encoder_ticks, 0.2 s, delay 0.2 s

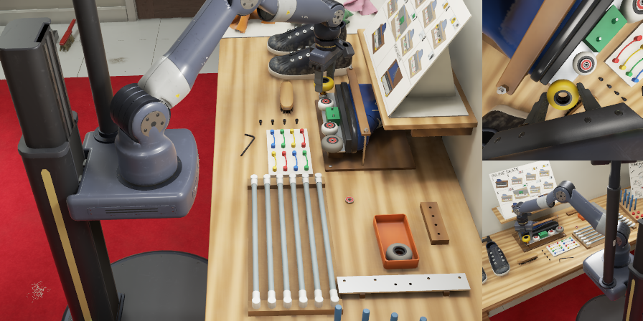R joints -37 59 53 0 68 72, 534 363 96, -1 0 -100, -57 -82 1, 57. Torso joints 464. Base. Camera 326 -1271 1144, -2 78 -63, 100 0 -4
1623,2721,2651,2048,2824,2867,57,464,0,0,2048

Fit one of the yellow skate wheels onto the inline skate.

1622,2728,2657,2048,2811,2867,45,464,0,0,2048
